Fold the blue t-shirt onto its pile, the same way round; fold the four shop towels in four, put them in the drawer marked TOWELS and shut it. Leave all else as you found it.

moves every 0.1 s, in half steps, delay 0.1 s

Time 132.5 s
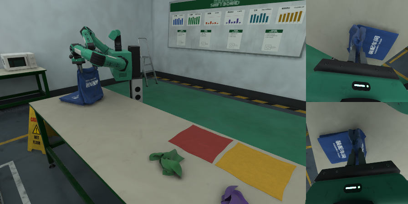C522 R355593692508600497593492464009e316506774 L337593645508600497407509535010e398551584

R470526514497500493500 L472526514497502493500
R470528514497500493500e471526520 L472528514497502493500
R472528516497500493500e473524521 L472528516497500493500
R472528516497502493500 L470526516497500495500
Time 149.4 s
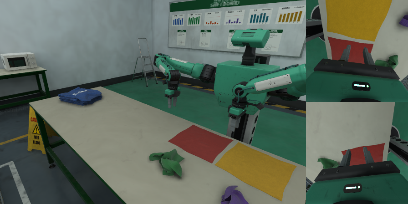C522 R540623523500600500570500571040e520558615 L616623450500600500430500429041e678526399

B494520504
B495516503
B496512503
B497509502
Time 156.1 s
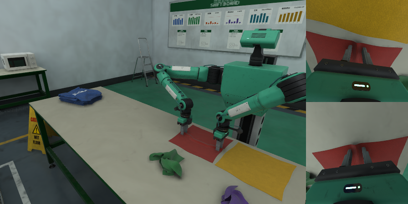C522 R557667513500600500569500572027e518574588 L603667469500600500431500428028e639552409

hold
R503500500
hold
R503500500500500500494 L503502500500500500494
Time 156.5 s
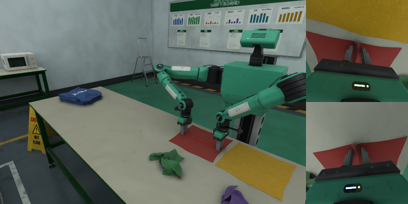C522 R557667513500600500569500572021e518574588 L603667469500600500431500428022e639552409

hold
hold
hold
R503500500500500500494 L503502500500500500494
hold
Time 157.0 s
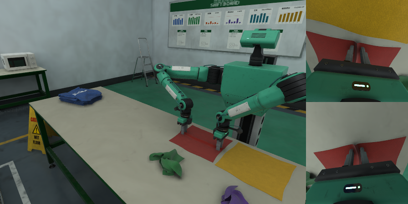C522 R557667513500600500570500572015e518574588 L603667469500600500431500428016e639552409

hold
hold
R503500500500498500495 L503502500500500500494
hold
hold
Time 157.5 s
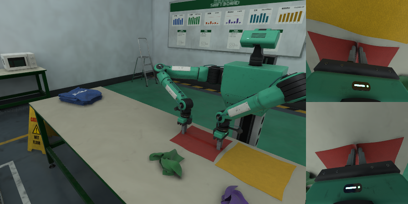C522 R557667513500600500569500572011e518574588 L603667469500600500431500428010e639552410

hold
R501500501500500500497 L503502500501500501497
R501500501500500500497
R503500500 L503502500500500500500
hold
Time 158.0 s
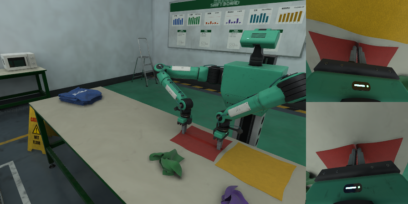C522 R557667513500600500569500572005e518574588 L603667469500600500431500428005e639552409

R503500500500500500495 L503502500500500500495
hold
hold
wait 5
R503488500501500499500 L503490500501500499500e503492500
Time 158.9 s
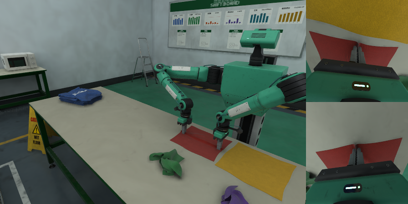C522 R557667513500600500569500572002e518574588 L603667469500600500431500428002e639552409

R503474500503500497500 L503474500503500497500e510484496
R504456502504500496500 L504456502504500496500e519476491
R506444503506500494500 L507444502506500494500e526474486
R506440503506500494500 L506438503506500494500e529472486
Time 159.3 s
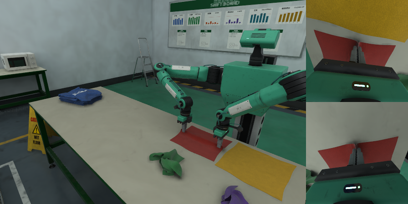C522 R558659513503600502569496572002e519571590 L604659469503600503431504428002e643547408

R506440503507500493500 L506438503506500494500e529476486
R506438506509500495500 L506438506507500493500e527476488
R510438510510500493500 L511438509509500492500
R515438513509500492500 L515438513509500492500
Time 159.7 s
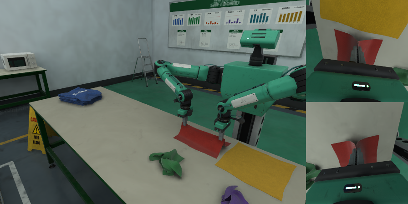C522 R558648514507600507569490572002e520566592 L604648470507600507431510428002e649541406

R518438516509500492500 L519440517510500490500
R522444520510500490500e506476506 L522444520510500490500
R525452523512500489500 L525452523510500490500
R529460528510500490500 L529462528510500490500e510494496
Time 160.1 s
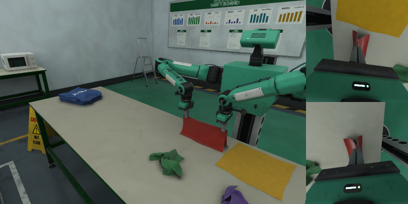C522 R563634519514598515568480571002e521561595 L609634474514598515432520429002e654538403

R532468530510500490500 L532468530510500490500
R528476526509500492500 L529476528509500492500
R522484520509500495500 L525486520507500493500
R513492510 L514494509
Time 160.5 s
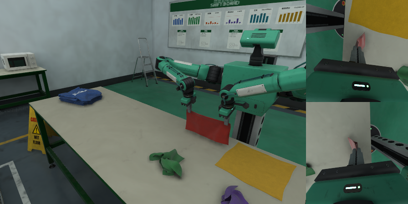C522 R568629524519596520566472570002e522561597 L614630480519596520434528430002e655538403

hold
L503498500
hold
hold
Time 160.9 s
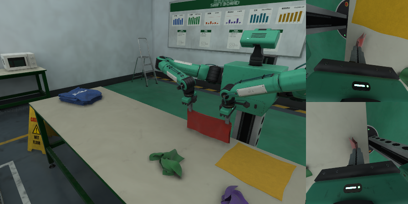C522 R568629525520596521566471569002e522561597 L614629480520596521434529431002e655538402

hold
hold
R506500500
hold
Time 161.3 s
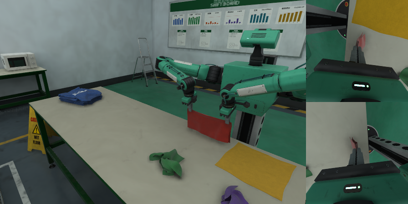C522 R569629525520596521566471569002e522561597 L614629480520596521434529431002e655538402

hold
hold
hold
hold
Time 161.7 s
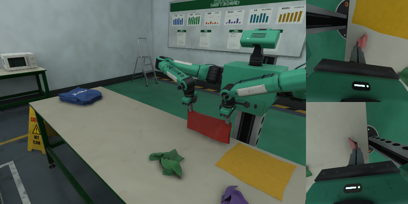C522 R569629525520596521566471569002e522561597 L614629480520596521434529431002e655538402

hold
hold
hold
hold
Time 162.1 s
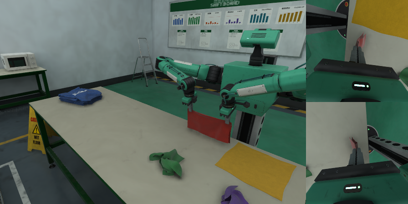C522 R569629525520596521566471569002e522561597 L614629480520596521434529431002e655538402

hold
hold
hold
hold
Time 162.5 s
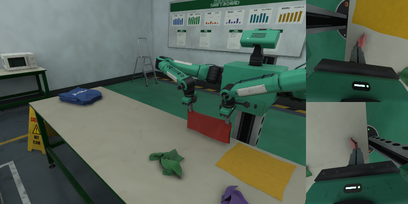C522 R569629525520596521566471569002e522561597 L614629480520596521434529431002e655538402

hold
hold
hold
hold
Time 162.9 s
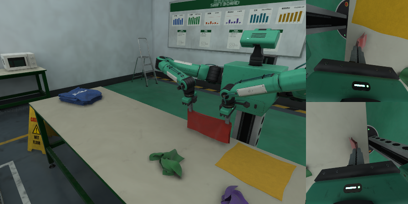C522 R569629525520596521566471569002e522561597 L614629480520596521434529431002e655538402

hold
R497504500 L497506500
R492512497501500499500 L492514500501500499500
R485520495503500497500 L485524495503500497500
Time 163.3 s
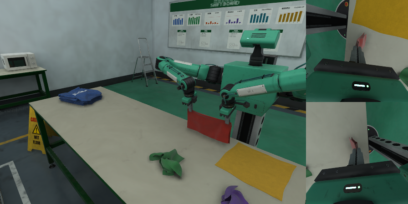C522 R568630525520596521566471569002e521561597 L614630480520596521434529431002e654540403

R480526491504500496500 L480528491504500496500
R479526487504500496500 L479528487504500496500e486530497
R481524483504500496500 L481524483504500496500e490528496
R481520480504500496500 L481522480506500494500e495532491
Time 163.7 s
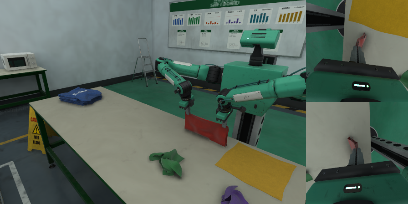C522 R563636522523594524565466568002e520563593 L609636478523594524435533432002e651546402

R479518475506500494500 L481520477506500494500e496536490
R478518474506500494500 L479518475506500494500e497532491
R478518474506500494500 L478518474507500496500e496534493
R478518474506500494500 L478518474506500494500e494534494
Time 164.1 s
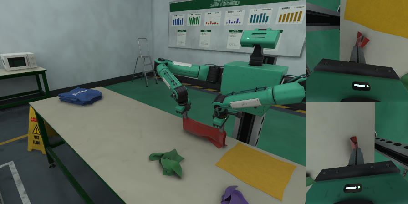C522 R558641516528592529563460566002e518564586 L604641472528592529437540434002e651553400

R479518476506500494500 L476518475506500494500e493534496
R481522477509500495500 L479522478507500493500e492536497
R481522477509500495500 L481522480507500493500e489538500
R482524478507500493500 L482524478507500493500e493534498
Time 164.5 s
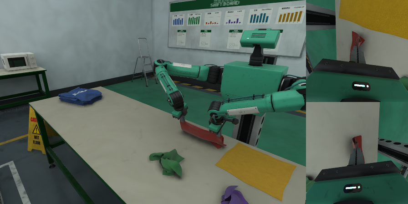C522 R553645512531589533561454564002e517566578 L599645467532589533439546436002e649560399

R483524480507500493500 L482524478509500495500
R482526481507500493500 L481526480509500495500
R482526478507500493500 L481526480507500493500
R482526478507500493500 L483526480507500493500
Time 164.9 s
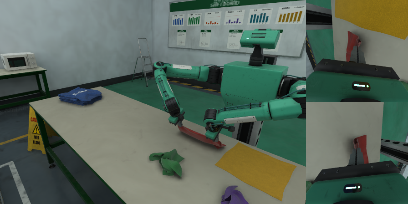C522 R548651506537584539558446561002e516569570 L594652462537585539442553439002e647568399

R482524478506500494500e498512460 L483524480507500493500
R483524480506500494500e500514456 L483526480507500493500
R483524480507500493500e501516452 L481526480507500493500
R482526481509500495500 L481526480507500493500
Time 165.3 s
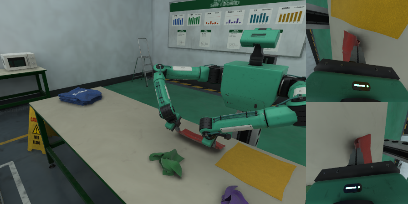C522 R545656502541581542556441559002e516572562 L591657458541581543444559442002e644575401

R481524480509500495500 L481524480507500493500e480534517
R485522481507500493500 L485522481506500494500e484524515
R486520483506500494500 L488520484506500494500
R490516487503500497500 L490516487504500496500
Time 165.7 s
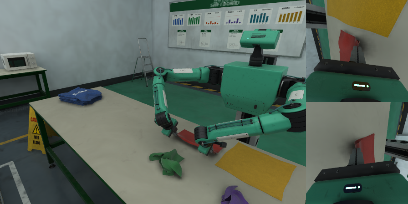C522 R541662498545576547552435555002e516576554 L586662454545576547447565445002e641581404

R495510491503500497500 L493512493503500497500
R499504496 L497504497
L501500499
hold
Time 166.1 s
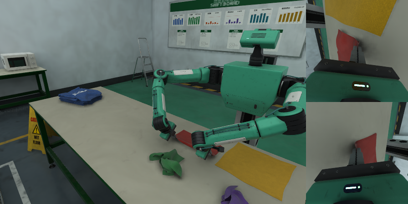C522 R539664496546574548551433554002e517578552 L585665452546575548449567446002e640584405

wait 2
R503496500500500500510 L503496500500500500510
R501494499 L503494500
R501492499 L503494500
R503492500500500500506 L501494499501500501506
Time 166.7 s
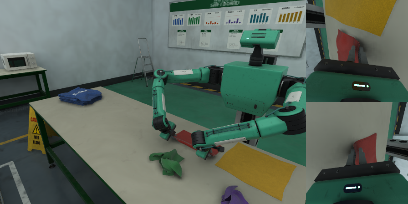C522 R539664496546574548551433554012e517578552 L585664452546575548449567446012e640583405

R501492501 L501494499
R500494500 L501492499500500500500
R495492491499500501500 L494492494
R488492484497500503504 L488492487497500503505
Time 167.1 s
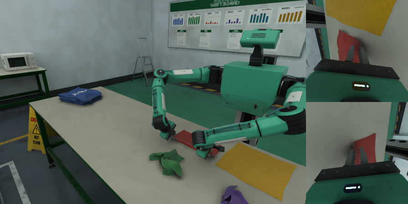C522 R538662496546575548551433554018e517577552 L584663451546575548448567446018e640583405

R482488478497500506500 L482488478496500504500
R481482477496500507504 L479482476494500506503
R485476481491500508500 L485478481491500508500e493474504
R492474489488500511503 L493476490488500511503
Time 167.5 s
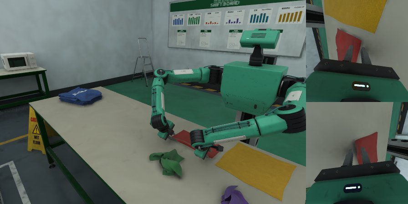C522 R534660492543578546554437556026e517575551 L580660447544577546447563444026e639580405

R497470494486500514500 L497470494486500514500
R499466496484500515503 L499466496484500515503
R499464496484500515500e498472524 L499464496484500515500
R497464497487500512500e500472523 L500466497486500514500
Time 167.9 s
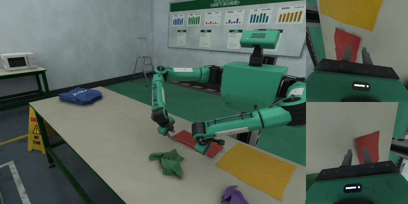C522 R533654490535586537559449562032e516570557 L579654446536586537441551438032e642570403

R499470499490500510500e501476516 L502470496490500510500
R501478499493500507500e501486510 L503478497494500508500
R501486499496500504500e500496503 L501486499
L501494501499500501500
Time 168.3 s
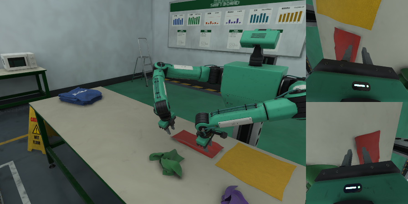C522 R532648490529591531562458566032e516566561 L578649445529591531437542435032e644564402

R503498500
R503498500
hold
R507502504497500503500 L506504503497500503500
